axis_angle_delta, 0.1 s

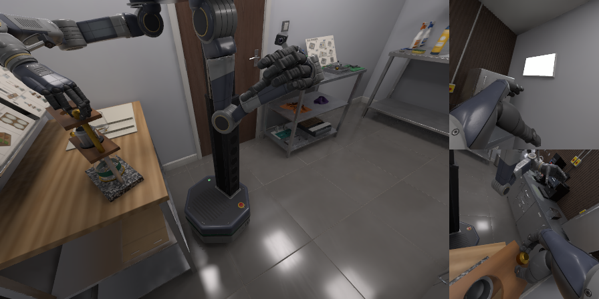R 484 40 1179, 0 0 -100, -49 87 0, 32, tips 15 23 124, 23 70 125, 6 70 125, -10 40 66, -21 39 60. L 240 478 1280, 92 -28 -26, -38 -63 -67, 96, tips 15 12 123, 21 -106 124, 4 -106 125, -13 -107 122, -28 -104 102. Base. Camera 497 667 1385, -53 -58 -62, -71 70 -5

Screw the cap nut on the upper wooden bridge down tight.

right position: 0.0 0.1 0.0; rotation: 0.00 0.00 1.00 24.5; thumb: 0.0 -0.1 0.0; middle: 0.0 0.0 0.0; ring: 0.0 0.0 0.0; little: 0.0 0.0 0.0
left position: 0.0 0.1 0.0; rotation: 0.23 0.81 -0.53 0.1
base: 0.0 0.0 0.0
